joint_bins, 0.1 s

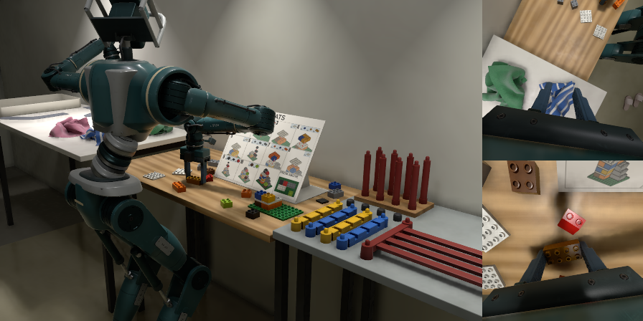R joints 71 21 -104 121 -116 82 -89, 271 -29 18, -1 0 -100, 23 -97 0, 63. L joints 98 102 -70 98 114 -113 -70, 285 501 322, 9 -33 -94, -97 -24 -1, 40. Torso joints 338. Base. Camera -784 -1401 584, 66 70 -28, 73 -69 -1

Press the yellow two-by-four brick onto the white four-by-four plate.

128 128 128 128 128 128 128 122 128 128 128 128 128 128 128 94 128 128 128 128
